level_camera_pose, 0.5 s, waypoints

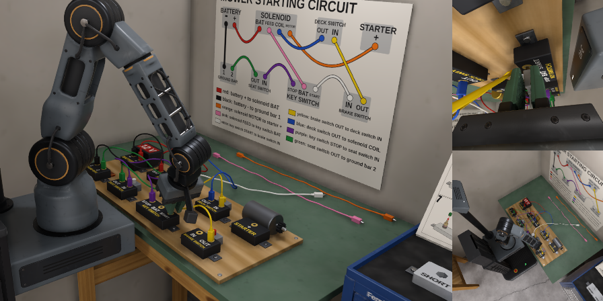R -107 530 1024, -24 88 41, -86 1 -51, 12. Base. Camera 1448, 2 35 94, 100 -4 0
R473632506476588541414501449012 B500500500

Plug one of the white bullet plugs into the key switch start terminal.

R473635506476588541414500449000
